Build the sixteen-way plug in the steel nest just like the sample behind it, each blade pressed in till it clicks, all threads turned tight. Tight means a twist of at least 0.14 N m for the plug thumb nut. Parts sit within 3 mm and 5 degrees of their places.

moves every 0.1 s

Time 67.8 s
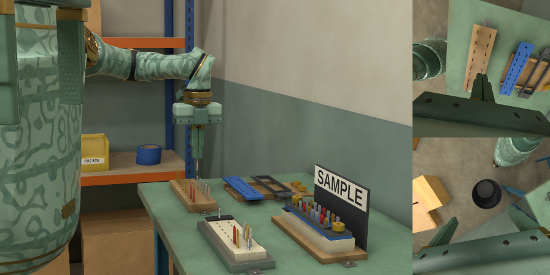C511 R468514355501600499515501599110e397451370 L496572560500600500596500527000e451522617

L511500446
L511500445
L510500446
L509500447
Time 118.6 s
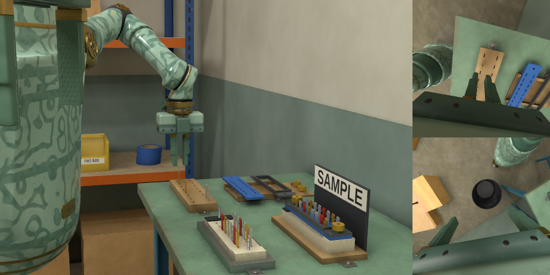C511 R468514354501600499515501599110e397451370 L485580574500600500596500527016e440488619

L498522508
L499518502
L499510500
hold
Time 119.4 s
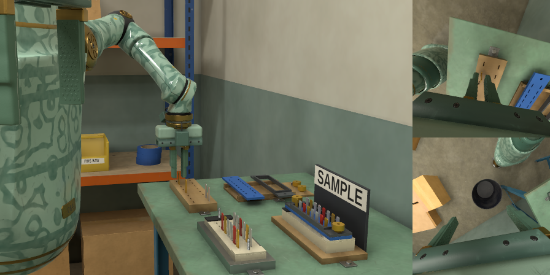C511 R468514355501600499515501599110e397451370 L484587577500600500596500527001e441493620

hold
hold
L500499500
L500490500
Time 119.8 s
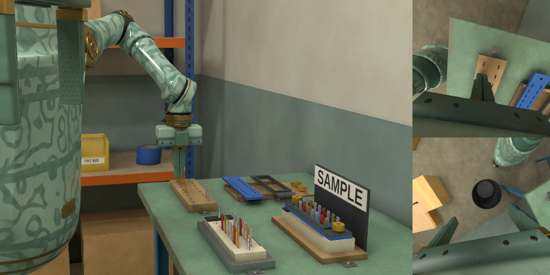C511 R468514355501600499515501599110e397451370 L484587577500600500596500527000e441493620

L500477500
L500468498
L501466495
L505474485
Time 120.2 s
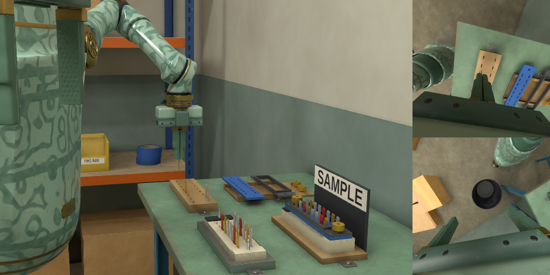C511 R468514355501600499515501599110e397451370 L485573575500600500596500527000e438483618

L509487473e513527505
L510496470e517556508
L508499475500500501500e514583507
L508500479500500500500e512594497
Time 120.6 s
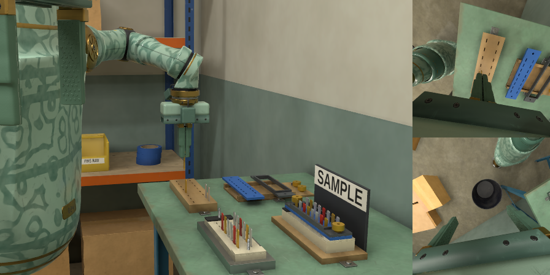C511 R468514355501600499515501599110e397451370 L488571563499600500596501527000e444504620

L509501479
L510501475
L514501464
L517501453
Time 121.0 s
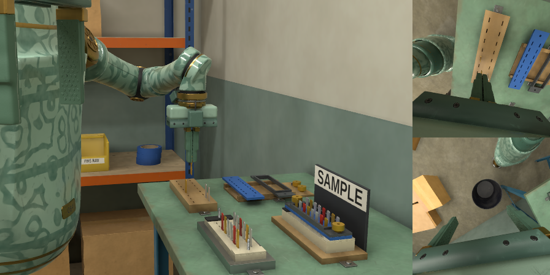C511 R468514355501600499515501599110e397451370 L493571553499600500596501527000e455531613

L519499449
L519499448
L518499448
L518499449
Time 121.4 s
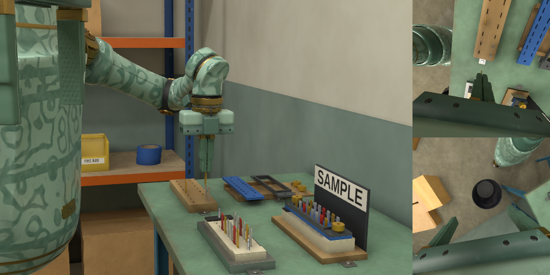C511 R468514355501600499515501599110e397451370 L502571527499600501596501527000e477537595

L519499449
L519500450499499499500
L518500451
L515503456e519498460
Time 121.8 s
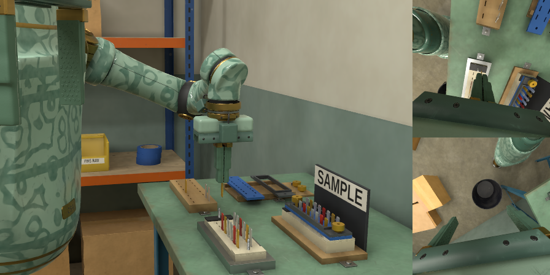C511 R468514354501600499515501599110e397451370 L509571508500600501596500527000e491537575

L512512464
L509520475
L505522487
L502519496
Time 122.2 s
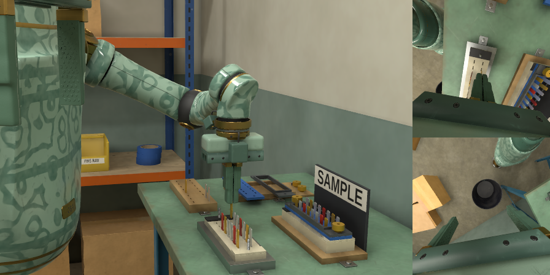C511 R468514354501600499515501599110e397451370 L513579496500600501596500527000e493541563

L500511500
hold
hold
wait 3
L499500501
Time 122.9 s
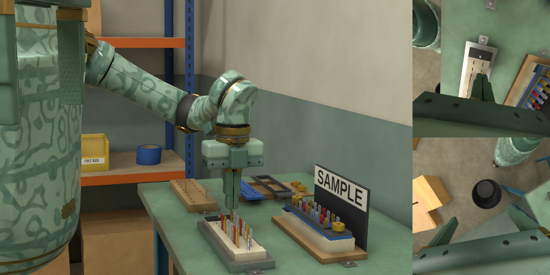C511 R468514355501600499515501599110e397451370 L513581496500600500596500527000e492544563

hold
hold
hold
L500501500
L500502500
